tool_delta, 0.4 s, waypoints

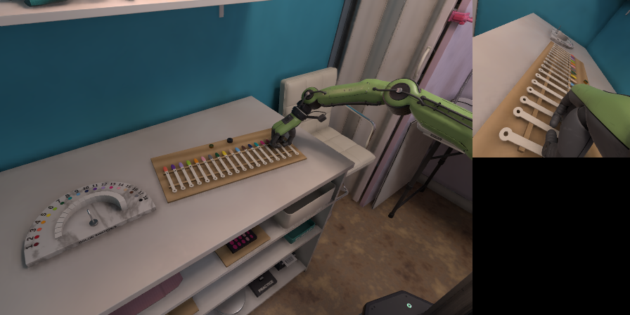R 204 650 855, -2 100 -2, -94 -3 -34, 0, tips 17 35 106, 19 56 108, 6 44 71, -10 40 63. Base. Camera 659, 3 64 77, 100 -4 0

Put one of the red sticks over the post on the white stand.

R500500497501501499500t500501500i500498500m500500500r500501499 B500500501
